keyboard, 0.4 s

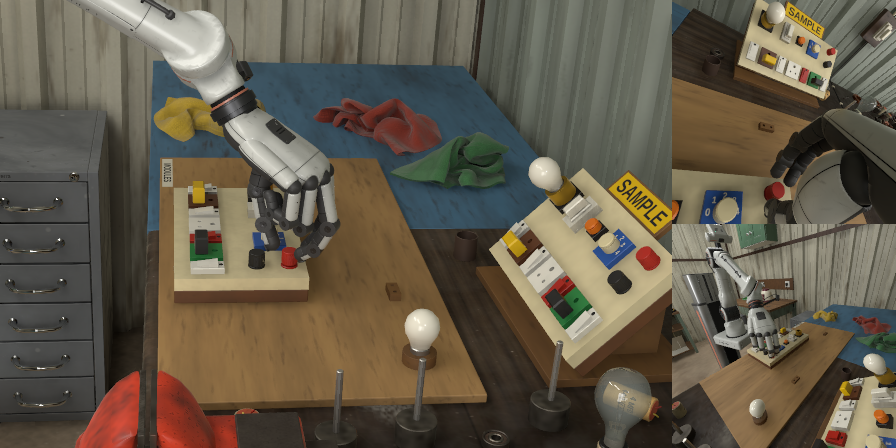R -27 666 1411, -1 100 -1, 94 1 -34, 27, tips 21 42 177, 34 90 178, 8 91 178, -14 57 93, -30 56 84. Base. Camera 755, 2 41 91, 100 -6 0

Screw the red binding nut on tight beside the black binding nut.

> d1 q16
